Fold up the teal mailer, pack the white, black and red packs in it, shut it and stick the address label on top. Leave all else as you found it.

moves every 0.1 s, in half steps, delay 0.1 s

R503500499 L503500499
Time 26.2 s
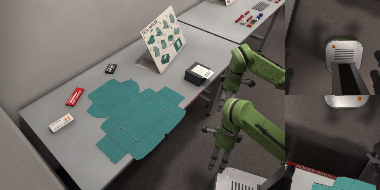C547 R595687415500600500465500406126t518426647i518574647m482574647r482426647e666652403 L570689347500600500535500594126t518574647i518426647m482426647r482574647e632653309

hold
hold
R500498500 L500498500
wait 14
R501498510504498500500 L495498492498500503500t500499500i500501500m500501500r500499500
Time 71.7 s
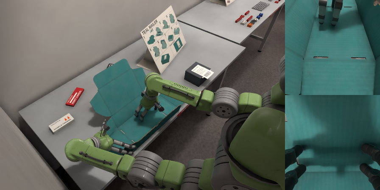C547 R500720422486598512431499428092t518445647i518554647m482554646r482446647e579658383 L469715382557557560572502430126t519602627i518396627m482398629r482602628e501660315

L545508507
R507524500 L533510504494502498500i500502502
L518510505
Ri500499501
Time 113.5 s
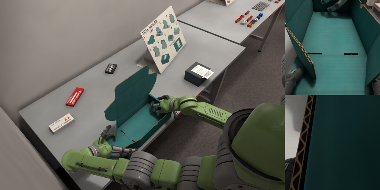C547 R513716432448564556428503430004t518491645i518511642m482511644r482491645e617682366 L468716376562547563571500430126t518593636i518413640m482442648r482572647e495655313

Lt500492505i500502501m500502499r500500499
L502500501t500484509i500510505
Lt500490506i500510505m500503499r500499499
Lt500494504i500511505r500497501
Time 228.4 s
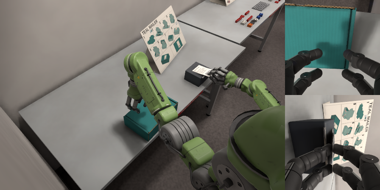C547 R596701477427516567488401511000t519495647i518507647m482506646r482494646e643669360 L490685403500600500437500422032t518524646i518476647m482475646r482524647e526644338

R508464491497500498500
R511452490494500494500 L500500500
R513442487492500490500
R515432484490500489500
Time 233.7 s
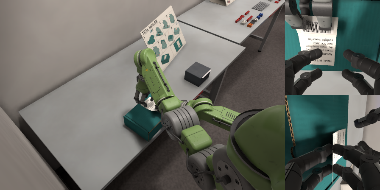C547 R517699413437557553456418537000t519495647i518507647m482506646r482494646e623656340 L501693421500600499436499423032t518524646i518476647m482475646r482524647e529641351

L516538505
L506540494
L503534495
R501500498 L502530497
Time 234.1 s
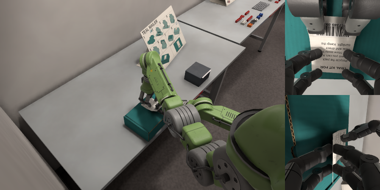C547 R517699413437558553456418537000t519495647i518507647m482506646r482494646e623656340 L504702423500600500436500423032t518524646i518476647m482475646r482524647e530645351

L502526497i500499500
hold
Li500498501
L502520497
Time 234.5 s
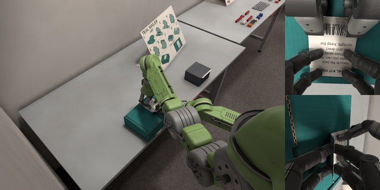C547 R517700413438558553455419537000t519495647i518507647m482505646r482494646e622656340 L504703423499600500436500423031t519524646i518477646m482475646r482524646e530645351

Lt500499500i500502500m500504500r500496500
R500490500t500508496i500489495m500491496r500508497 L503522495t500495499i500508498m500509498r500491498
R500488500500500500500t500503499i500496499m500497499r500503499 L502526494t500491498i500514496m500514496r500485496
R499486502498500499500t500499500i500501500m500501500r500499500 L503530495t499491498
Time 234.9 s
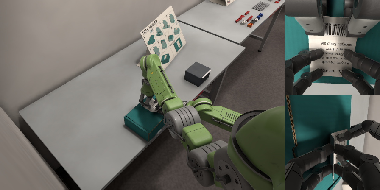C547 R517700413438558553455419537000t519494647i518507647m482506647r482493646e622656340 L504703423499600500436499423022t519522645i518483644m482483644r482517644e530645351

Rt500499500m500501500r500499500 L505528496t499494499i500504499m500505499r500495499
R500488500t500499499i500502500m500502500r500499499 Lt499500502i500496502m500497502r500504502
R500490500498500499500t500500499i500503500m500503500r500499499 L506524499t500502503i500493503m500494503r500507503
R501490498497500498500t500496498i500506500m500506500r500497498 Lt500503503i500492503m500492503r500509503
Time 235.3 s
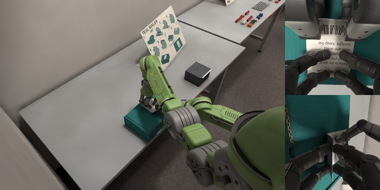C547 R517699413439559552454420538004t519489648i518509647m482507646r482488647e621655341 L504703423499600500436499423015t519518644i518487643m482488643r482512643e530645351

R505490496497500498500t500495498i500506500m500507500r500495499 Lt500504502m500492503
R508490495497498498500t500496497r500496498 Li500493502m500492503r500508503
R509490494497498498500t500500497r500498498 Lt499504502i500493502m500492503
R513492491498500496500t500503497 Lr500508503
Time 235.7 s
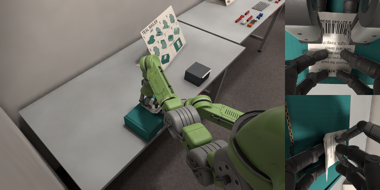C547 R517699413439561550453421539018t519480648i518514647m482514646r482480647e621654341 L504703423499600500436499423018t519519644i518485644m482486643r482515644e530645351

R513492491i500497499m500499500r500503498 Li500493502
Rt500507498i500492497m500493498r500509497 Lm500492502
Rt500510497i500487495m500488496r500514496 Lm500493502
R505492496t500511497i500488495m500488495r500515495 Lt500504502i500495502
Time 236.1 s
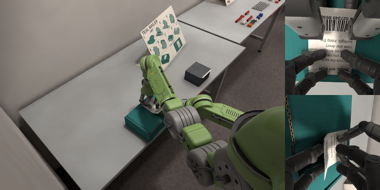C547 R518699412440562550452422540011t519483646i518510645m482511646r482482647e622654341 L504703424499600500436500423021t519520645i518482644m482484644r482516644e530645351

Rt500508497 Lr500507502
R497490501502502504500t500506498i500497500m500497499r500508497 Li500494502
R492490502506504509500t500503499i500500501m500501501r500504498
R490492505508502510500t500501500i500501501m500502502r500502499
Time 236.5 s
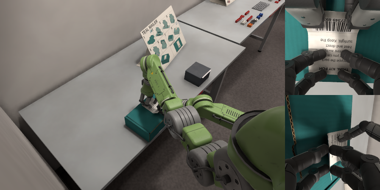C547 R518698412440561551453421540000t519488645i518503643m482503643r482488646e622655340 L504703424499600500436500423022t519520645i518482644m482483644r482517644e530645351

R489496507508500510500i500502501m500503502r500501500
R487496509508500510500t500499500r500499500
R489500507506500506500t500499501i500501501m500502501
R489500507504500505500t500498501i500501501
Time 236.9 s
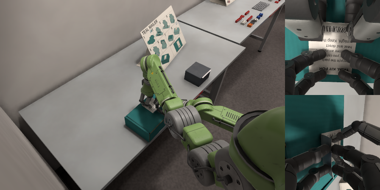C547 R516697413436554555459416535002t518488645i518506645m482507645r482488646e622656340 L504703424499600500436500423022t519520645i518482644m482483644r482518644e530645351

R490500505504500505500m500501500r500499501
R493502503m500501500r500499501
Ri500500499m500501500
hold
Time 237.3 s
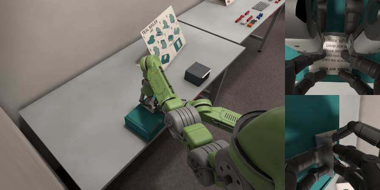C547 R515696414435551556461414534005t518488646i518508646m482509646r482487646e621657340 L504703424499600501436500423022t519520645i518482644m482483644r482518644e530645351

Rm500501500
Ri500500501
R503502495497500498500t500498500i500502500m500502500r500498500
R509500489494500494500t500497500i500505500m500504500r500497500
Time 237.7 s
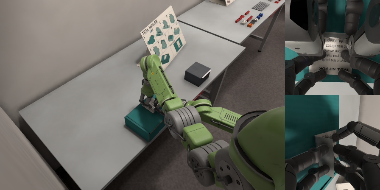C547 R515697414436552556461415534007t518487646i518510646m482510646r482486646e622657340 L504703424499600501436500423022t519520645i518482644m482483644r482518644e530645351

R513498487492500490500t500497500i500507500m500506500r500497500
R515500488490500489500m500505501
R514502490492500490500
R513504491494500491500
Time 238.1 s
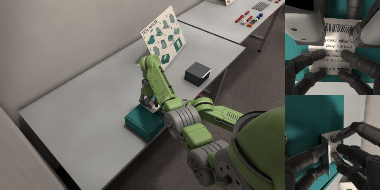C547 R518697411439559553456419538016t518484646i518516646m482515646r482484646e623655339 L504703424499600501436500423022t519520645i518482644m482482644r482518644e530645351

R510502492494500494500
R508500491495500497500
hold
hold
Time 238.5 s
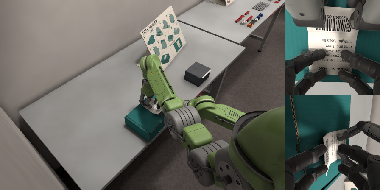C547 R521697409441563551453422541017t518484646i518516646m482516647r482484646e624654339 L504703424499600501436500423022t519520645i518482644m482482644r482518644e530645351

R499500502
hold
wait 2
R498502503
R495504504
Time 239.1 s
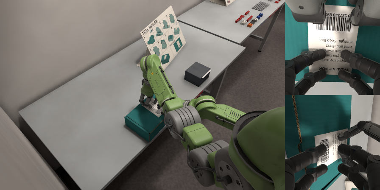C547 R520697409441563551453422541017t518484646i518516646m482516647r482484646e624654339 L504703424499600501436500423022t519520645i518482644m482482644r482518644e530645351

hold
hold
hold
R521488482496500495500t500496500i500504500m500505500r500496500
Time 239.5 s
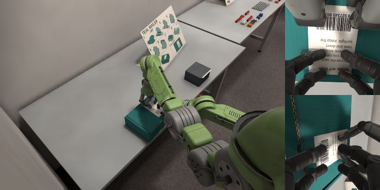C547 R520697410441563551453422541017t518484646i518516646m482516647r482484646e623654339 L504703424499600501436500423022t519520645i518482644m482482644r482518644e530645351

R542476467492500490500t500490500i500510500m500510500r500490500e531494481 L503524492
R548468481488500485500t500485500i500515500m500515500r500485500e523496491 L503504492
R542464512485500483500t500483500i500518500m500517500r500482500e499498509 L506484490
R533456556482500479500t500485500i500516500m500516500r500484500e465490540 L523474479499502497500
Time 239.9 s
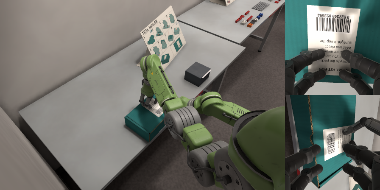C547 R529692407447571546446430547046t518469646i518530647m482530647r482470646e627653337 L505702423500600500436499423029t518523646i518478646m482479645r482522646e531645350

R524450589482500477500 L539472465500504500500t500501500i500498500m500497501r500503501e522522469
R523444607480500476500i500506500e456470550 L533494466t500501500e520524472
R520454588482500479500 L516512482i500499500
R510474549e465454551 Le502504501
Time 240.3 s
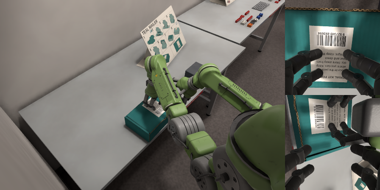C547 R534682426458584536437445555064t518459646i518540647m482540647r482460646e616647352 L510700418500600500435500424032t518524646i518476646m482476646r482524646e534649345

R502492515
hold
hold
R512474541492500490500 L505506496
